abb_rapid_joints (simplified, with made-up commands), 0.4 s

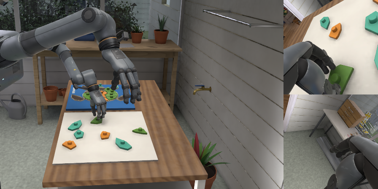R joints 92 60 -57 38 -123 85 -141, 739 -431 1230, 0 0 -100, 69 -72 0, 96, tips 17 -13 122, 29 106 123, 6 107 125, -18 107 121. L joints 28 79 -60 124 50 -32 20, 498 207 845, 0 0 -100, -74 68 1, 32, tips 17 -22 123, 26 -70 124, 6 -72 124, -13 -40 66. Torso joints 678. Base. Camera 871 -1325 1560, -8 93 -35, 99 10 4
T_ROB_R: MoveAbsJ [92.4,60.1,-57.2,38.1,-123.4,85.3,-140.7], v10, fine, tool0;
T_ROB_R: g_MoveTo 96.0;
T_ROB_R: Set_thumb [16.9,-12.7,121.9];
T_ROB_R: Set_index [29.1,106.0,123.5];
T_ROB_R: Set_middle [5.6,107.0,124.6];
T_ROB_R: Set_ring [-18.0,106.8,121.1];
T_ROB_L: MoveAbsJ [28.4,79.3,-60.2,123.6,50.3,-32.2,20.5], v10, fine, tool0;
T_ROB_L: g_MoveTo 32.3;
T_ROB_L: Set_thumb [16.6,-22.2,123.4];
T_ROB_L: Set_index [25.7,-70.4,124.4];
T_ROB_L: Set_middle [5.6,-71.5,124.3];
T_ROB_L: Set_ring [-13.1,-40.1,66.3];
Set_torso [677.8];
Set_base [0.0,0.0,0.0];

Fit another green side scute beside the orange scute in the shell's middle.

T_ROB_R: MoveAbsJ [92.5,59.9,-57.2,37.8,-123.5,85.2,-140.8], v10, fine, tool0;
T_ROB_R: Set_index [29.1,105.9,123.5];
T_ROB_L: MoveAbsJ [27.3,77.8,-60.6,121.8,48.8,-30.8,20.2], v30, fine, tool0;
T_ROB_L: g_MoveTo 14.6;
T_ROB_L: Set_thumb [17.0,-32.9,122.6];
T_ROB_L: Set_index [24.9,-62.3,124.1];
T_ROB_L: Set_middle [5.6,-62.0,123.9];
T_ROB_L: Set_ring [-13.3,-40.4,66.1];
